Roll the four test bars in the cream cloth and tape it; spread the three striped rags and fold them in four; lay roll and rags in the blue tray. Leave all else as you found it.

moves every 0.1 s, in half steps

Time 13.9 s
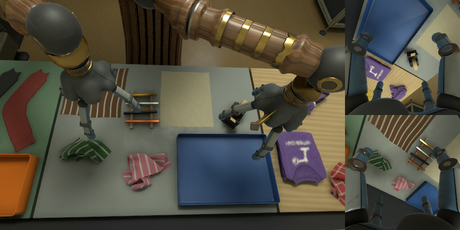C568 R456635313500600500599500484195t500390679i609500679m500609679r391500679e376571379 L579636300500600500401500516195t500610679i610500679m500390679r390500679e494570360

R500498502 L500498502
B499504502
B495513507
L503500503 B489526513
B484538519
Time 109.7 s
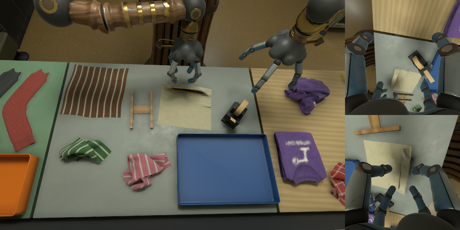C568 R526675369500597476570517569074t500450679i543500679m500544679r456500679e422604376 L607649361500600500582500443195t500610679i610500679m500390679r390500679e692577421

R509506504496500498500t500505499m500498499r502500499
R509506504496500500500t500502499i492500498m500492498r508500498
R507504503496500500500t500503500i499500500m500499500r501500500
R507504503
R506504502496500498500t500504501r498500501
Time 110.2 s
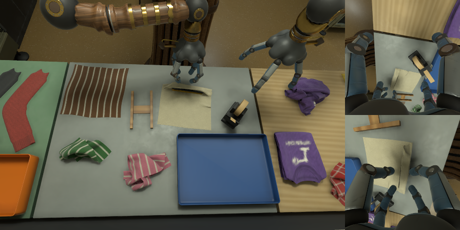C568 R528676369500596473570519569063t500457679i539500679m500540679r460500679e425605375 L607649361500600500582500443195t500610679i610500679m500390679r390500679e692577421

R506504502t500502499i497500499m500497499r503500499
R504506502t500502500i501500500m500501500r499500500
R504506502498500499500i501500500m500501500r499500500
R504506502
R503506503497500501500
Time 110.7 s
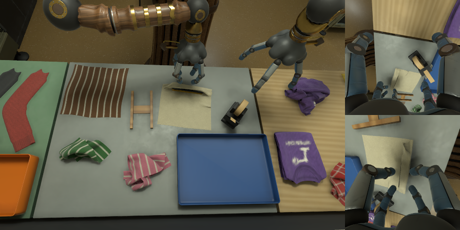C568 R530678369500596471570520568061t500459679i540500679m500540679r459500679e427607375 L607649361500600500582500443195t500610679i610500679m500390679r390500679e692577421

R503508503
R504508502498500499500
R504508502498500499500
R504508502
R504508502498500499500
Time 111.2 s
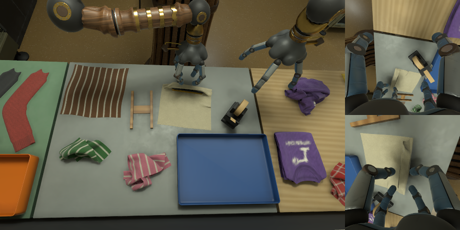C568 R531681369500595470570522568061t500459679i540500679m500541679r459500679e429608375 L607649361500600500582500443195t500610679i610500679m500390679r390500679e692577421

R502506501496500498500
R502506501
R501508503
R501508503497500501500
R502508501
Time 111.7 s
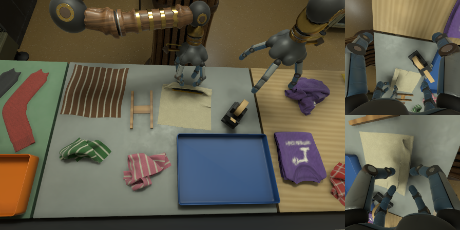C568 R532683369500595468570523567061t500459679i540500679m500541679r459500679e430609375 L607649361500600500582500443195t500610679i610500679m500390679r390500679e692577421

R502506501
R501506503498500499500
R501506503
R499504502
R500504500498500499500
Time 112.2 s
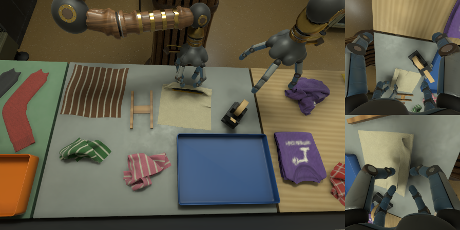C568 R533685369500594467570524567061t500459679i540500679m500541679r459500679e431609375 L607649361500600500582500443195t500610679i610500679m500390679r390500679e692577421

R500504500
R499502502
R499502502
hold
hold
hold
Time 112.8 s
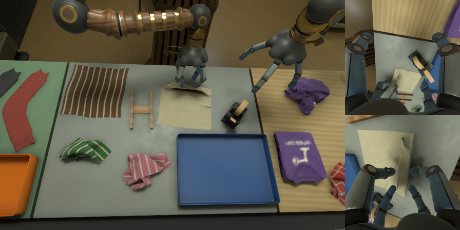C568 R533686369500594466570524567061t500459679i540500679m500541679r459500679e431610376 L607649361500600500582500443195t500610679i610500679m500390679r390500679e692577421

R498498506t500494500i506500500m500506500r494500500
R499498508t500489500i511500500m500511500r489500500
R500500511t500484500i516500500m500516500r484500500
R502500512503500499500t500483500i518500500m500518500r483500500
R502498512504502500500t500483500i518500500m500518500r482500500
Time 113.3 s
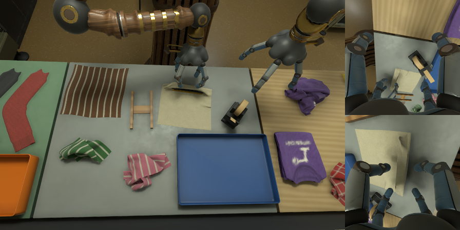C568 R534686371500595467571523567099t500440679i559500679m500559679r441500679e431610376 L607649361500600500582500443195t500610679i610500679m500390679r390500679e692577421

R501498513504502500500t500483500i518500500m500518500r482500500
R501500513506502500500t500485500i516500500m500516500r484500500
R501500513506502500500r489500500
R501498513507502499500
R501498513507504499500
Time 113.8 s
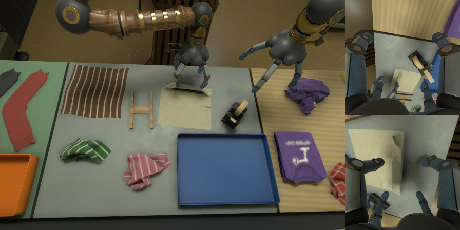C568 R535686374500596472572519567134t500423679i577500679m500577679r423500679e432612377 L607649361500600500582500443195t500610679i610500679m500390679r390500679e692577421

R501500513509504499500
R503500514509504499500
R503498514509504499500
R501498513511504500500
R501500513511504500500
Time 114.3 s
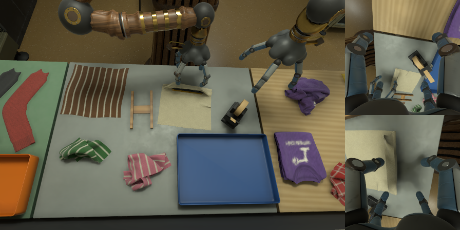C568 R536686377499598482575513565135t500422679i577500679m500577679r422500679e433614379 L607649361500600500582500443195t500610679i610500679m500390679r390500679e692577421

R502500512512504498500
R501498509512504498500
R501498509512504498500
R499500508512504498500
R500500506513504499500
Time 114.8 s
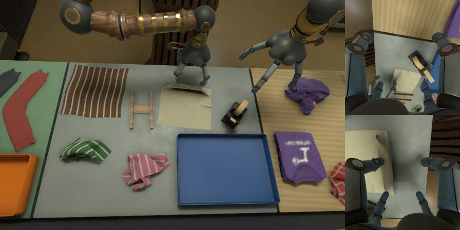C568 R536686380500600493577505563135t500422679i577500679m500577679r422500679e432616381 L607649361500600500582500443195t500610679i610500679m500390679r390500679e692577421

R498500504513506499500
R499500502512504498500
R499500502509502499500
R497504501506502500500
R497508501504500500500
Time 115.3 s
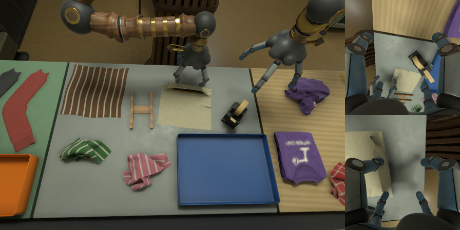C568 R536687380500600502579499561135t500422679i577500679m500577679r422500679e432617382 L607649361500600500582500443195t500610679i610500679m500390679r390500679e692577421

R497508501504500500500
R497508501504500500500
R498510499505500498500
R498508499
R497506501503500499500
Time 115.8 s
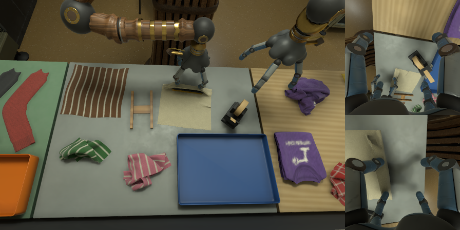C568 R536689380501600506579496561135t500422679i577500679m500577679r422500679e432617383 L607649361500600500582500443195t500610679i610500679m500390679r390500679e692577421

hold
hold
R499498502
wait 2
R497502501
R497504501
R499504502
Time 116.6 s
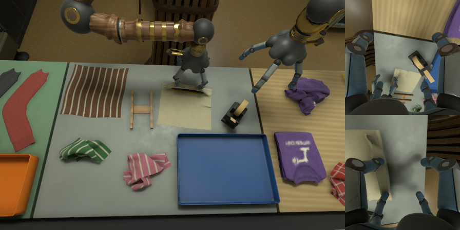C568 R536690380501600507579495561135t500422679i577500679m500577679r422500679e432617383 L607649361500600500582500443195t500610679i610500679m500390679r390500679e692577421

R498504504
hold
R497502501502500501500
hold
hold
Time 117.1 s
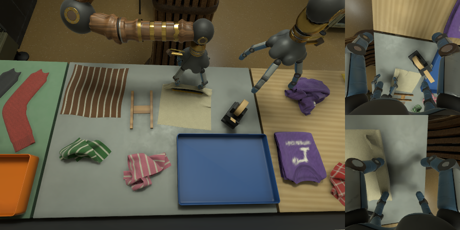C568 R536690380501600506579495561135t500422679i577500679m500577679r423500679e432617383 L607649361500600500582500443195t500610679i610500679m500390679r390500679e692577421

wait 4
Rt500500499
Rr499500500
hold
R498502499r499500501
R497502497t500500501
R498500495
R497500492
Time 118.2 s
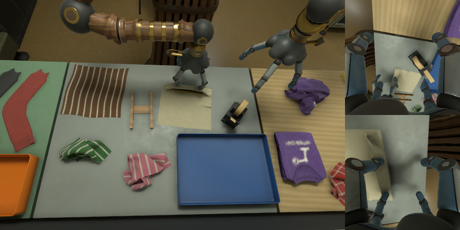C568 R536690379501600506579495561135t500422679i577500679m500577679r423500679e432617383 L607649361500600500582500443195t500610679i610500679m500390679r390500679e692577421

R497502492r498500500
R497502492
R497500492r499500500
R497500492
R497500492
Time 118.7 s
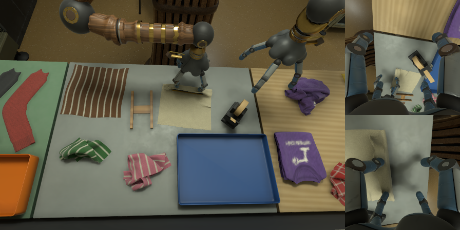C568 R536690377501600507579495561135t500423679i577500679m500577679r422501679e432617382 L607649361500600500582500443195t500610679i610500679m500390679r390500679e692577421

R498500495r500499500
R498500495
hold
R498500499r501500500
hold
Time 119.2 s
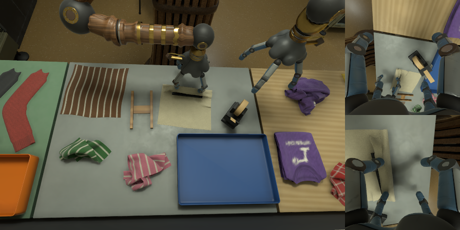C568 R536690375501600507579495561135t500422679i577500679m500577679r422500679e432616382 L607649361500600500582500443195t500610679i610500679m500390679r390500679e692577421

hold
hold
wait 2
R497500501
R497502501
R497504501
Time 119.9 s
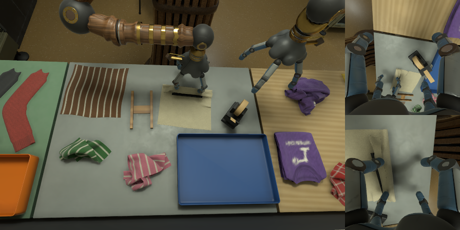C568 R536691375501600507579495561135t500422679i577500679m500577679r422500679e432616382 L607649361500600500582500443195t500610679i610500679m500390679r390500679e692577421

R497504501
hold
hold
hold
Rr500500499
hold
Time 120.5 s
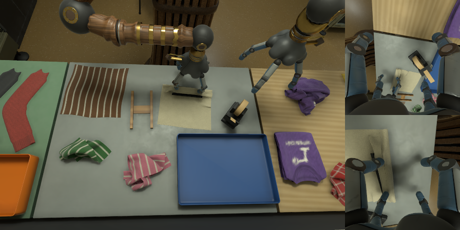C568 R536691375501600507579495561135t500422679i577500679m500577679r422500679e432616382 L607649361500600500582500443195t500610679i610500679m500390679r390500679e692577421

R499502502
R499504502
R497506501
R497506501r500500501
R497504501
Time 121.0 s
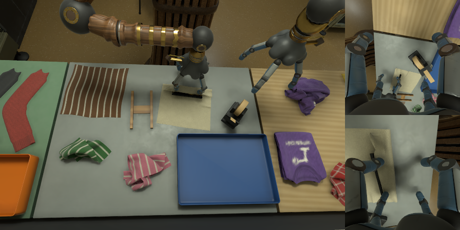C568 R536693375501600507579495561135t500422679i577500679m500577679r422500679e432616382 L607649361500600500582500443195t500610679i610500679m500390679r390500679e692577421

hold
R499500502
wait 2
R497500501
R498502499
R497502497
R497502497
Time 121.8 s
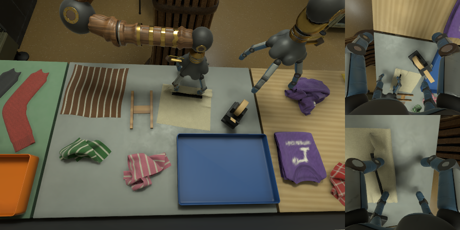C568 R536693374501600507579495561135t500422679i577500679m500577679r423500679e432617382 L607649361500600500582500443195t500610679i610500679m500390679r390500679e692577421

R497502497
R496502494r500500499
R497502492
R496500490r499499500
R496500488r498499500
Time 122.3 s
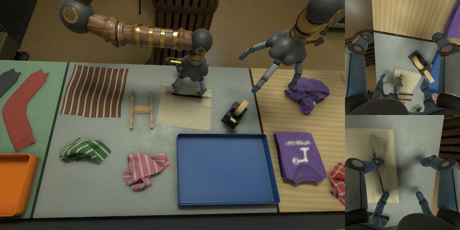C568 R535693372501600507579495561135t500422679i577500679m500577679r423501678e432616382 L607649361500600500582500443195t500610679i610500679m500390679r390500679e692577421

R497500486
R496500488
R496500488
R496500488r498499501
R498500490
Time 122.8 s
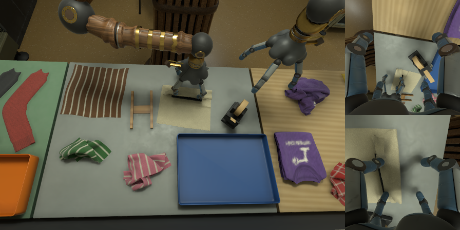C568 R535693368501600507579495561135t500423679i577500679m500577679r422500679e432615381 L607649361500600500582500443195t500610679i610500679m500390679r390500679e692577421

R497500492
R498500495t500499499
R497500497
Rr499499500
hold
